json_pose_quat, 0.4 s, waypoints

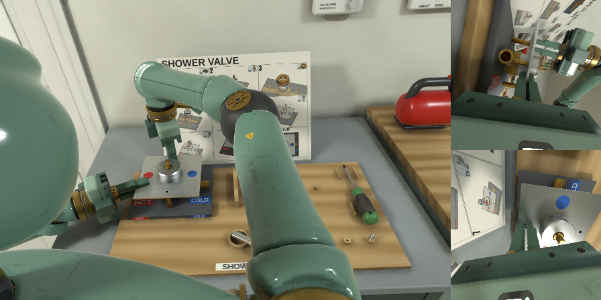R 616 -26 91, 0 -1 -100, -94 -34 0, 7. L 528 33 76, 42 -91 0, 0 0 100, 4. Base. Camera -15 -179 599, 78 2 -62, -1 -100 -5
{"right": {"position": [0.616, -0.026, 0.091], "rotation": [0.004, 0.820, -0.572, 0.004], "gripper": 0.007}, "left": {"position": [0.528, 0.033, 0.076], "rotation": [0.689, 0.692, 0.154, 0.151], "gripper": 0.004}, "base": [0.000, 0.000, 0.000]}

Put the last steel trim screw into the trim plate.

{"right": {"position": [0.616, -0.026, 0.098], "rotation": [0.005, 0.820, -0.573, 0.004], "gripper": 0.022}, "left": {"position": [0.529, 0.033, 0.077], "rotation": [0.689, 0.691, 0.155, 0.152], "gripper": 0.000}}
